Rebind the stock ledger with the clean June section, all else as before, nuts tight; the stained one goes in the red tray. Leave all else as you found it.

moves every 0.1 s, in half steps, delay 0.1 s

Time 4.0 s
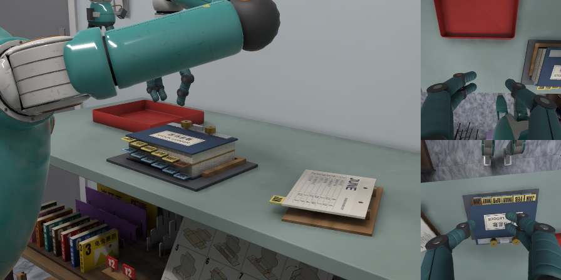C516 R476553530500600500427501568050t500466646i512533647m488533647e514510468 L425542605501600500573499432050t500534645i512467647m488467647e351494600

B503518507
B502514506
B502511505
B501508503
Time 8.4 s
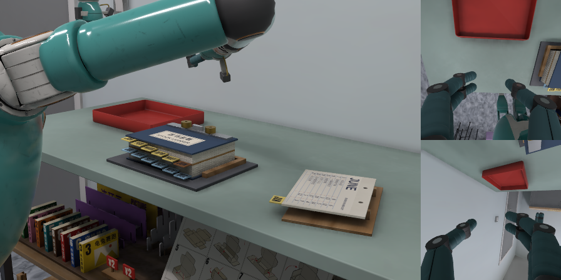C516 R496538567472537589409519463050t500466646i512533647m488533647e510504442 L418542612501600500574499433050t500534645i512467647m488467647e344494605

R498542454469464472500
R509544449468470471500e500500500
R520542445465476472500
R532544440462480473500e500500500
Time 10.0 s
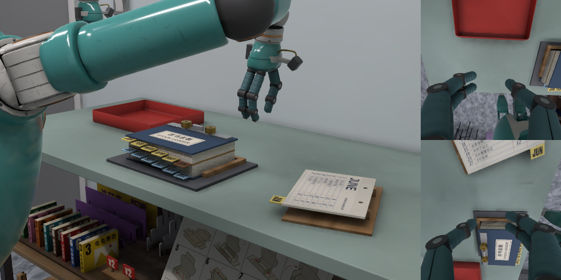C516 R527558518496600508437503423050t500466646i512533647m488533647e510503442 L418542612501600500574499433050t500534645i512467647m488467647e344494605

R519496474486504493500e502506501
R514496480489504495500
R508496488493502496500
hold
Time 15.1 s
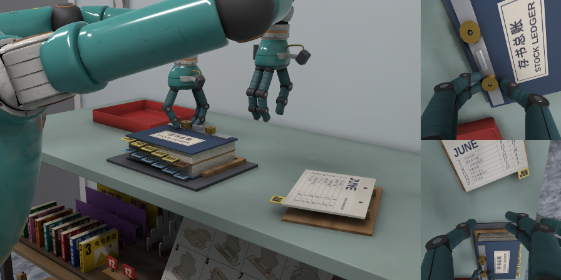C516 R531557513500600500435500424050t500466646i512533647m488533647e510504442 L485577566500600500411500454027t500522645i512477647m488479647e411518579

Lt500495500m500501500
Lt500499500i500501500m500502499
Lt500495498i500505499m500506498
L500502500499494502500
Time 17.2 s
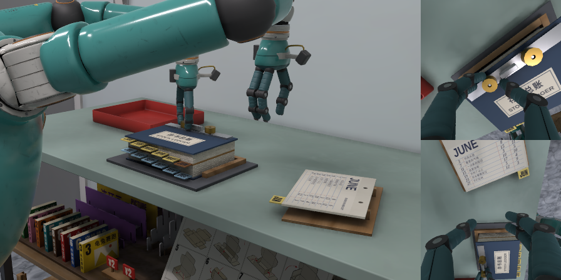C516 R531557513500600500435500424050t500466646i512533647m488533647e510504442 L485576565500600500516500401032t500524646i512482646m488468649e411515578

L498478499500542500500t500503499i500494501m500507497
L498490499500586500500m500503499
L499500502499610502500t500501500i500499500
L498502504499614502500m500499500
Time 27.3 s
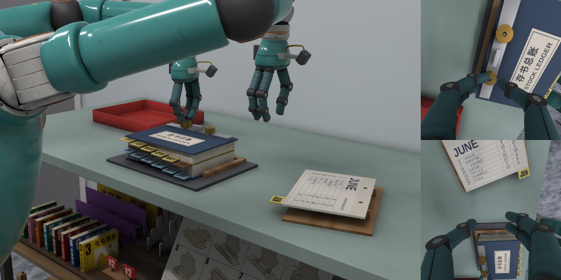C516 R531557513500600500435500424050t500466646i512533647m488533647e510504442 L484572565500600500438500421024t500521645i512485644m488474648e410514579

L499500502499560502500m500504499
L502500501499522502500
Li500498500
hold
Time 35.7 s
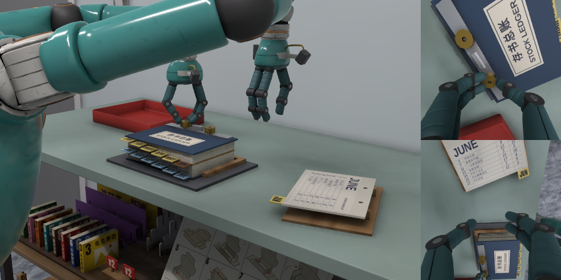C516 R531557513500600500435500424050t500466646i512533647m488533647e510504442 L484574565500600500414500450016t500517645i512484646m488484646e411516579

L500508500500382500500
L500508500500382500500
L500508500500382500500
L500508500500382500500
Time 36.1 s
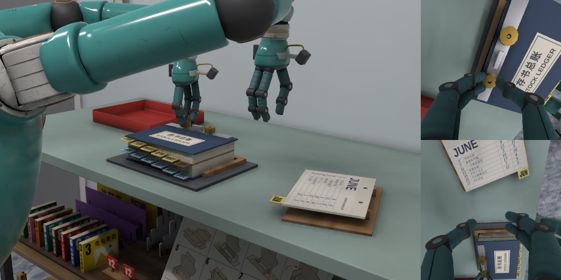C516 R531557513500600500435500424050t500466646i512533647m488533647e510504442 L484574565501600500481500402015t500517645i512484646m488484646e411515579

L500508500500382500500
L502508501500382500500
L501508503499382502500
L499508502499382502500
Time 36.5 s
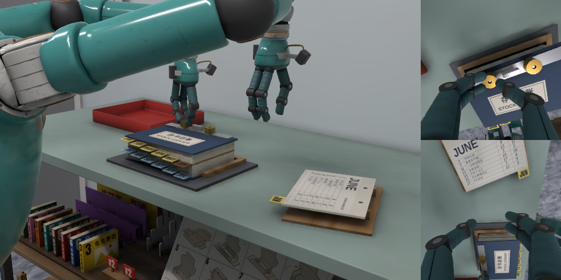C516 R531557513500600500435500424050t500466646i512533647m488533647e510504442 L485574565501600500562499421015t500517645i512484646m488484646e411514578

L499508502502382501500
L499508502502384501500e501488494
L499508502500384500500
L499508502500382500500
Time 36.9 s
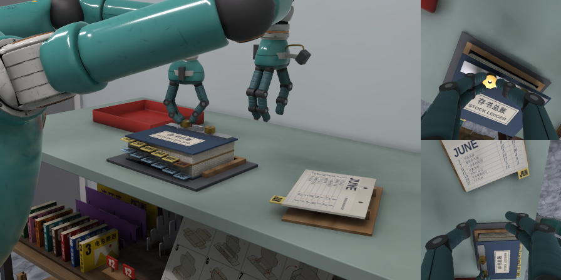C516 R531557513500600500435500424050t500466646i512533647m488533647e510504442 L485574565500600500600500494015t500517645i512485646m488484646e411511577

L498508504500382500500
L498508504500382500500
L498508504500382500500
L497508501500382500500
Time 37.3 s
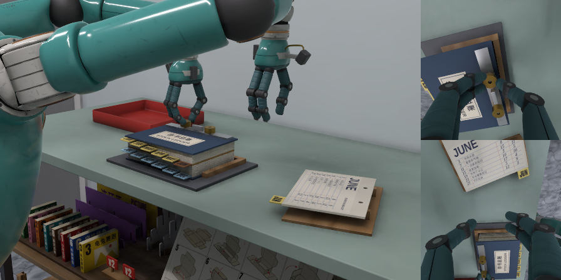C516 R531557513500600500435500424050t500466646i512533647m488533647e510504442 L485574566500600500570500571015t500517645i512485646m488484646e411509576

L497508501502382501500
L497508501502382501500
L497508501500382500500e501486494
L497506501500382500500e497482492
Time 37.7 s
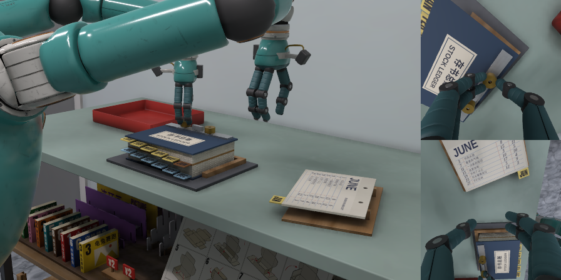C516 R531557513500600500435500424050t500466646i512533647m488533647e510504442 L485574566500600500493500600015t500517645i512485646m488484646e411506575

L497506501500382500500
L497508501500382500500
L497508501500382500500
L497506501500390500500
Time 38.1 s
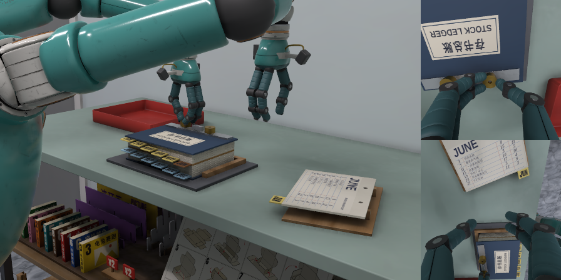C516 R531557513500600500435500424050t500466646i512533647m488533647e510504442 L484574566500600500420501560016t500517645i512485646m488484646e411503573

L497508501502430501500
L497508501502472501500
hold
hold
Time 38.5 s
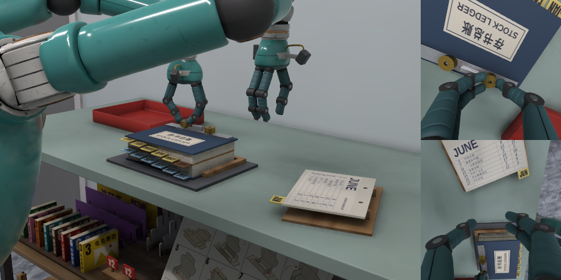C516 R531557513500600500435500424050t500466646i512533647m488533647e510504442 L484574565501600500405500533016t500517645i512484646m488484646e411502573

L499496502499500502500i500501500m500503500
L499486502499508502500t500499500m500501500
L501488503500546500500t500501500i500499500m500500499
L501494503500590500500i500499500m500499500
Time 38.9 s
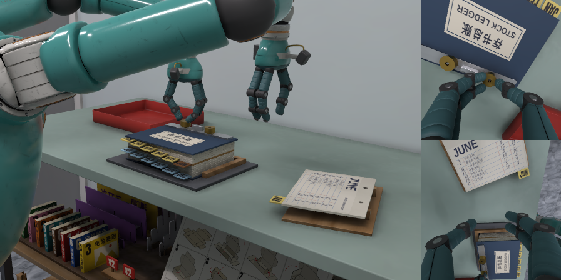C516 R531557513500600500435500424050t500466646i512533647m488533647e510504442 L484572566500600500411500545014t500516645i512485646m488485646e410501573

L500500500499612502500t500503500m500498500
L502500501499616502500i500499500
L502500501500616500500t500501500
L502500501500616500500
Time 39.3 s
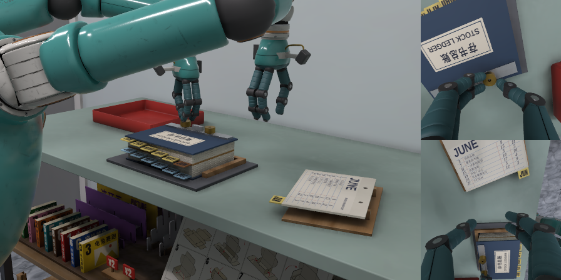C516 R531557513500600500435500424050t500466646i512533647m488533647e510504442 L484572566500600500474500597018t500518645i512483646m488483646e410505575

L502500501499616502500
L503502499499616502500
L503502499500616500500
L501502498500616500500
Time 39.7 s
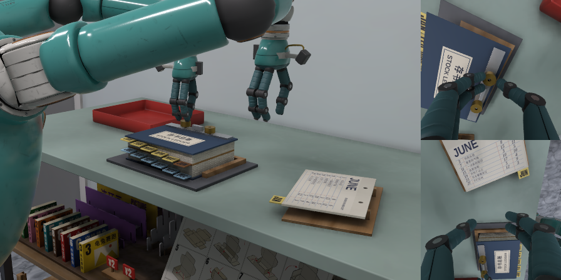C516 R531557513500600500435500424050t500466646i512533647m488533647e510504442 L485572566500600500556500583018t500518645i512483646m488483646e411508576

L501500498499616502500
L501500498499616502500
L501502498499616502500
L501500498498616499500
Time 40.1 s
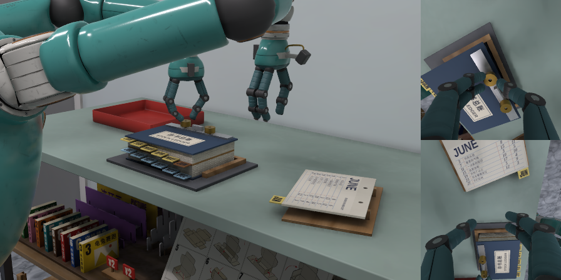C516 R531557513500600500435500424050t500466646i512533647m488533647e510504442 L485572566500600500599500513018t500518645i512483646m488483646e411511576

L499500497498616499500
L498500499500614500500e498502504
L499500497500616500500
L499500497500616500500
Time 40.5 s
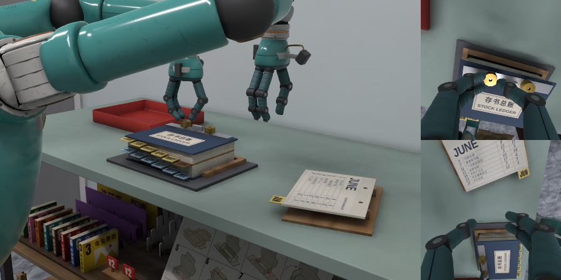C516 R531557513500600500435500424050t500466646i512533647m488533647e510504442 L485572565500600500575500434018t500518645i512483646m488483646e411512577

L498502499499616502500
L498500499499616502500
L498500499499616502500
L498500499500616500500
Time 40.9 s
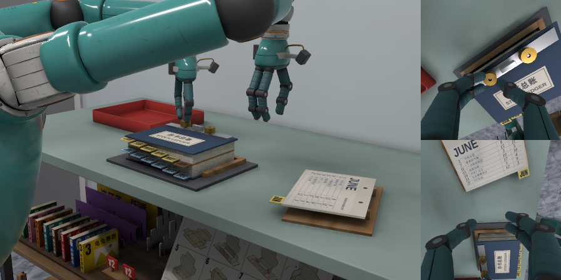C516 R531557513500600500435500424050t500466646i512533647m488533647e510504442 L484572565500600500500500400018t500518645i512483646m488483646e411514578

L499500502500616500500
L499500502499616502500
L497502501499616502500
L497502501497616501500
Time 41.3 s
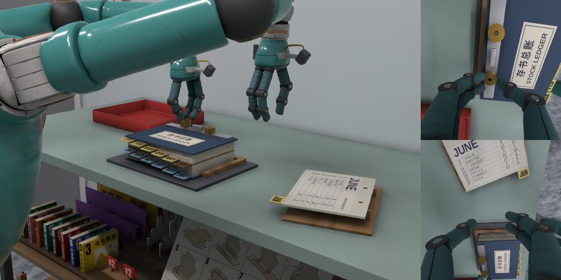C516 R531557513500600500435500424050t500466646i512533647m488533647e510504442 L484572565500600500425500434018t500518645i512483646m488483646e411515579

L499500502497616501500
L501500503500608500500
L500500500500568500500
L500500500500526500500
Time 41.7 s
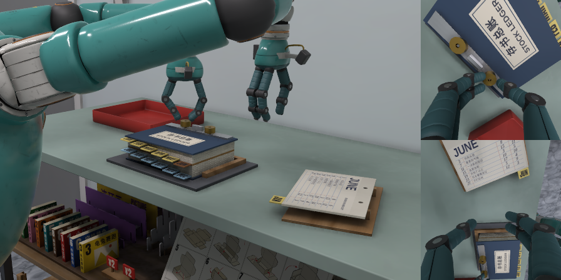C516 R531557513500600500435500424050t500466646i512533647m488533647e510504442 L484572566500600500400500499018t500518645i512483646m488483646e410517579

L500500500
hold
L500502500t500498501i500502501m500502501
L500512500t500498500i500502500m500502500
L500520500500492500500t500498500i500502500m500502500
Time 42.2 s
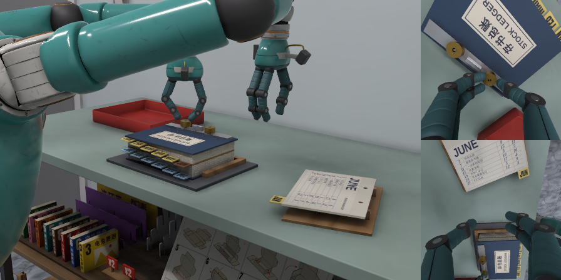C516 R531557513500600500435500424050t500466646i512533647m488533647e510504442 L484572566500600500400500502017t500518645i512484647m488483647e410517579

L501516498500454500500t500496499i500503499m500503499
L498514499500410500500t500494498i500503499m500504499e500494500
L499512497500388500500i500503500e500496500
L501512498500382500500e504498497
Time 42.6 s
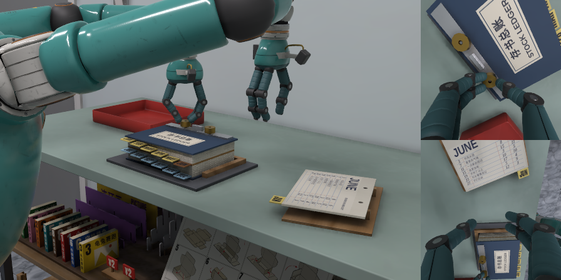C516 R531557513500600500435500424050t500466646i512533647m488533647e510504442 L484573565501600500408501460014t500516645i512485645m488484646e410516579

L501512498499382502500
L500512500499382502500
L500512500502382501500t500496499
L500512500502382501500
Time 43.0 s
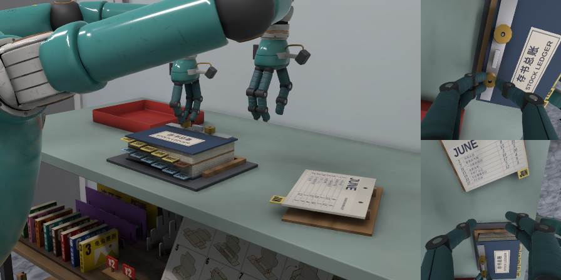C516 R531557513500600500435500424050t500466646i512533647m488533647e510504442 L484573565501600500470500405014t500516645i512485646m488485646e411515578

L502512501500384500500
L502512501500384500500
L502512501500382500500
L502512501500382500500
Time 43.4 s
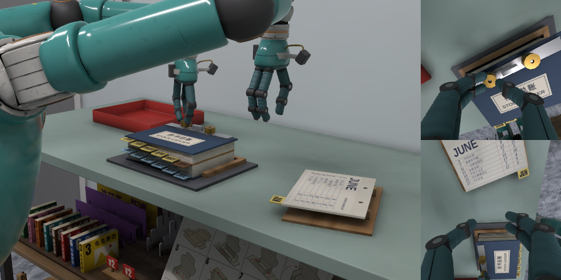C516 R531557513500600500435500424050t500466646i512533647m488533647e510504442 L485573565501600500552500414014t500516645i512485646m488485646e411514578

L501512503500382500500
L501512503500382500500e503492495
L501512503500382500500e500490496
L499512502500382500500e502492496
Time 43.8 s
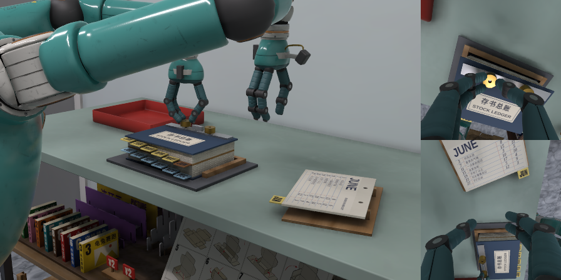C516 R531557513500600500435500424050t500466646i512533647m488533647e510504442 L485573565501600500598500483014t500516645i512485646m488485646e411511577

L498512504500382500500
L498512504500382500500
L498512504500382500500
L498512504500382500500
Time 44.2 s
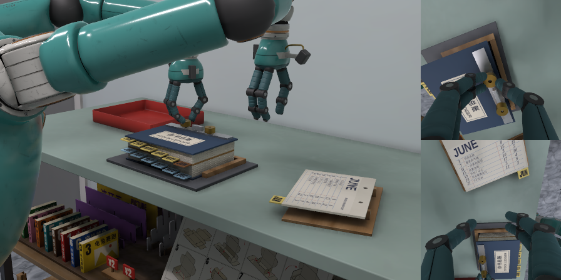C516 R531557513500600500435500424050t500466646i512533647m488533647e510504442 L485573566500600500578500563014t500516645i512486646m488485646e411509576

L498512504500382500500
L499512502500382500500
L497512501500382500500t500495498i500502500
L497512501500382500500
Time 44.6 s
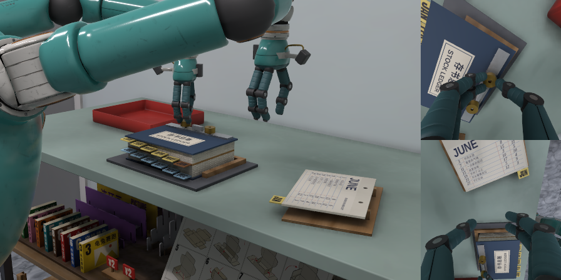C516 R531557513500600500435500424050t500466646i512533647m488533647e510504442 L485573566500600500504500600014t500516645i512486646m488485646e411507575

L497512501500384500500
L497512501500384500500e500482491
L497512501502382501500e499482488
L497512501502390501500
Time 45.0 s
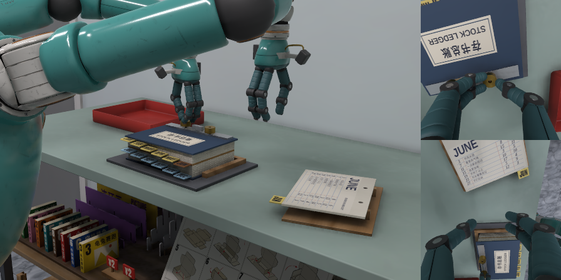C516 R531557513500600500435500424050t500466646i512533647m488533647e510504442 L484573566501600500428501569014t500516645i512485646m488485646e411503574

L497512501500430500500
L497512501499472502500
hold
L499512502
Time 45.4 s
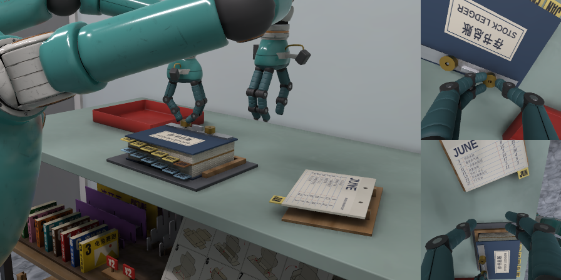C516 R531557513500600500435500424050t500466646i512533647m488533647e510504442 L484573565501600499406501534014t500516645i512485646m488485646e411502573

hold
L499510502t500497499i500502500m500503499
L499500502t500499500i500501500m500501500
L499490502502508501500t500501500i500499500m500499500
L499490502502546501500
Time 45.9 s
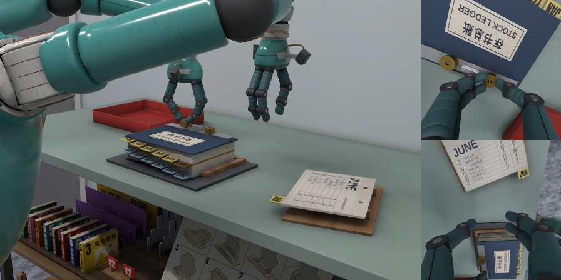C516 R531557513500600500435500424050t500466646i512533647m488533647e510504442 L484573566500600499406500534014t500516645i512485646m488485646e411502573

L499494502500590500500
L502500501497610501500i500499500m500499500
L502500501499614502500
L502502501500616500500t500501500m500499500
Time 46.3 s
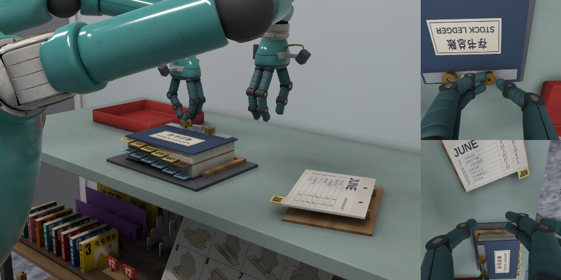C516 R531557513500600500435500424050t500466646i512533647m488533647e510504442 L484571566500600499445500584016t500517645i512484646m488484646e411504574

L502502501500616500500t500501501i500499501
L502502501499616502500
L503500499499616502500
L503500499500616500500
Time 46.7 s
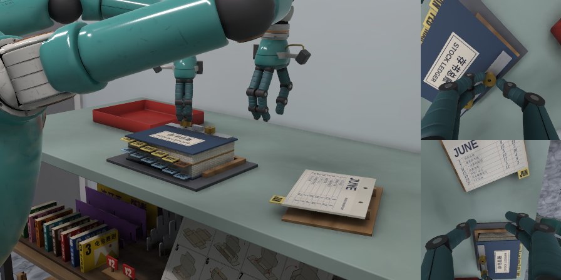C516 R531557513500600500435500424050t500466646i512533647m488533647e510504442 L485571566500600500527500596018t500518646i512483647m488483646e411508576

L503502499500616500500
L501502498499616502500
L500502496499616502500
L501500498498616499500
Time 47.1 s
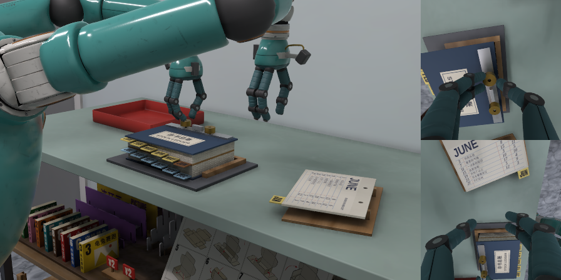C516 R531557513500600500435500424050t500466646i512533647m488533647e510504442 L485572566500600500590500543018t500518646i512483647m488483646e411510576

L501500498498616499500
L498500499500616500500
L499502497499616502500
L501500498499616502500
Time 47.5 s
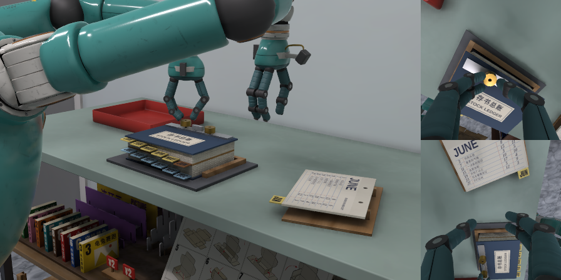C516 R531557513500600500435500424050t500466646i512533647m488533647e510504442 L485571565500600500592500460018t500518646i512483647m488483646e411512577

L499500497500616500500
L498500499500614500500
L497502501499614502500e497500501
L498502499499616502500
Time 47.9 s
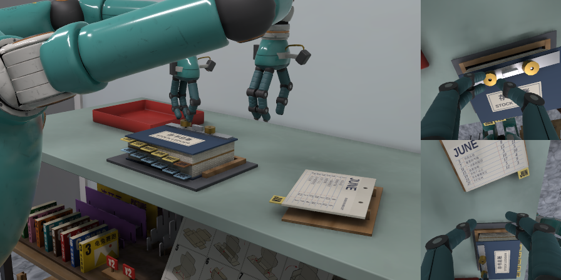C516 R531557513500600500435500424050t500466646i512533647m488533647e510504442 L485571565500600500531500405018t500518646i512483647m488483646e411514578

L498500499498616499500
L497502501498616499500
L498500504500616500500
L500500500499616502500
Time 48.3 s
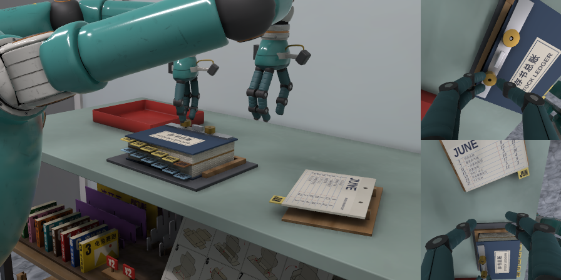C516 R531557513500600500435500424050t500466646i512533647m488533647e510504442 L484572565501600500449500414018t500518646i512483647m488483646e410515579

L500500500499616502500
L499500502499616502500
L499500502500608500500
L499500502500568500500
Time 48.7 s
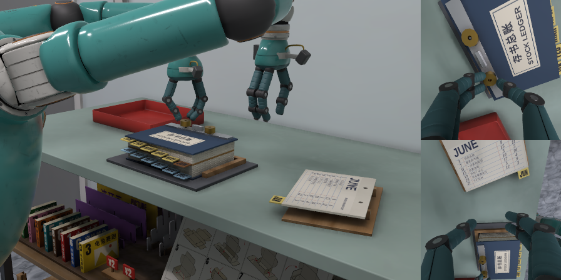C516 R531557513500600500435500424050t500466646i512533647m488533647e510504442 L484572566500600500402500481018t500518646i512483647m488483646e411516579

L500500500500526500500
hold
hold
L500510500t500499500i500501500
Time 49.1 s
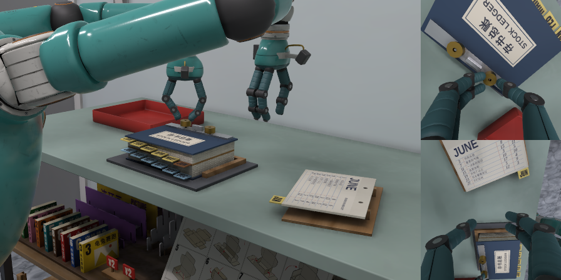C516 R531557513500600500435500424050t500466646i512533647m488533647e510504442 L484572566500600500400500502018t500518646i512483647m488483646e411516579

L500520500500492500500t500495499i500504499m500502500
L498516499500452500500t500498500i500502500
L498508499500410500500t500496498i500504499m500503499
L501508498500388500500t500495498i500505499m500504499
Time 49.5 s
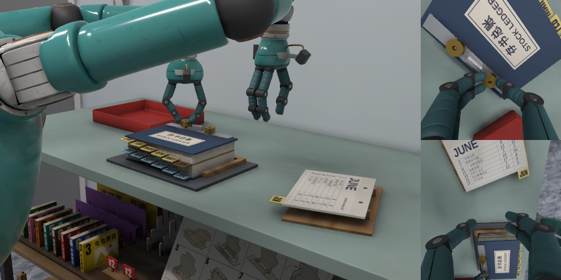C516 R531557513500600500435500424050t500466646i512533647m488533647e510504442 L484573565500600500402500479017t500517646i512484647m488483647e410517579

L501508498500384500500t500494497i500506498m500505498
L500508500500382500500t500493497m500505498
L500506500500382500500t500492497i500506498m500506498
L502506501502382501500m500506498e504488493
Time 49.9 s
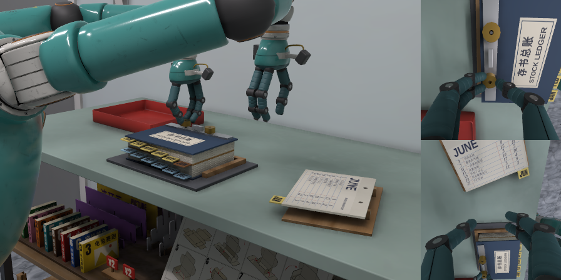C516 R531557513500600500435500424050t500466646i512533647m488533647e510504442 L484574565501600500451500413015t500516645i512484646m488484646e411516579

L502506501502382501500i500507498
L502506501500382500500
L502506501500382500500
L501506503500382500500
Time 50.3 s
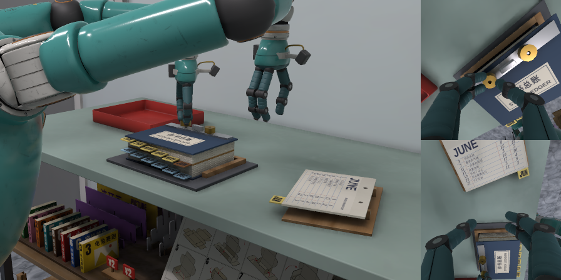C516 R531557513500600500435500424050t500466646i512533647m488533647e510504442 L485573565500600500533500406015t500516645i512485646m488484646e411514578

L501506503500382500500
L501506503500382500500
L501506503502382501500
L499506502502384501500
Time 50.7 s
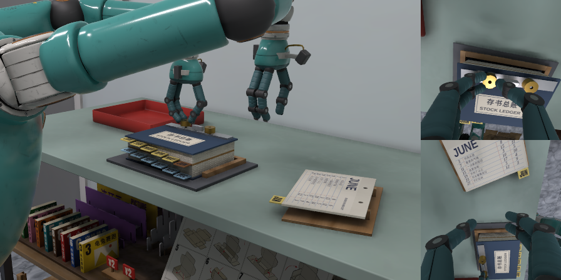C516 R531557513500600500435500424050t500466646i512533647m488533647e510504442 L485573565500600499593500463015t500516645i512485646m488484646e411513577

L499506502501384498500
L499506502501382498500
L499506502500382500500
L499506502500382500500
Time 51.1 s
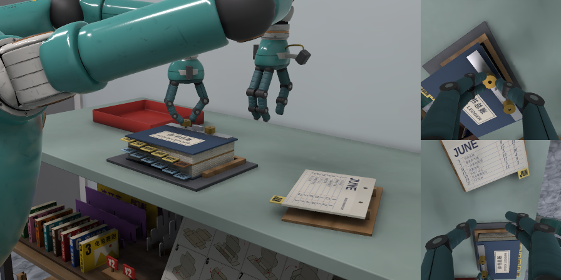C516 R531557513500600500435500424050t500466646i512533647m488533647e510504442 L485573566501600500589499545015t500516645i512485646m488484646e411511577

L499506502500382500500e503488495
L499506502500382500500
L499506502500382500500
L497506501500382500500
